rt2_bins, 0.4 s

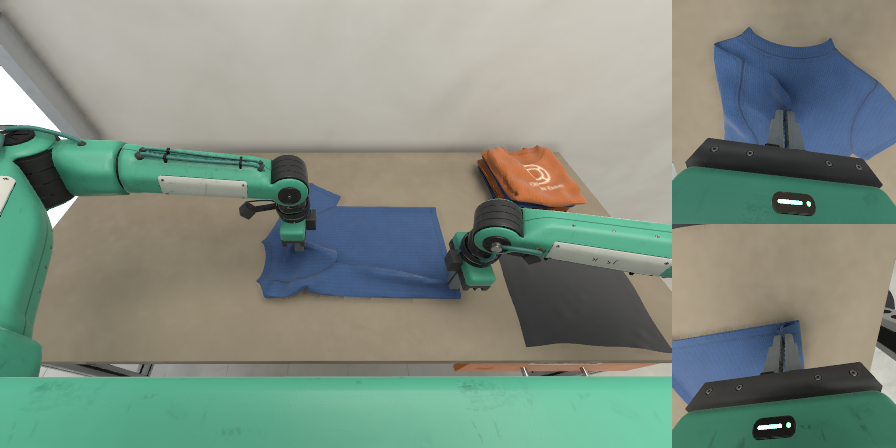R 405 -271 837, 0 1 -100, -100 0 0, 4. L 493 88 859, -1 2 -100, 100 0 -1, 4. Base. Head 0 52. Camera 130 -1 1407, 61 0 -79, 0 -100 0

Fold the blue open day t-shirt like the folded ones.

0 130 128 125 128 128 128 240 133 128 113 128 128 128 241 128 128 128 128 128
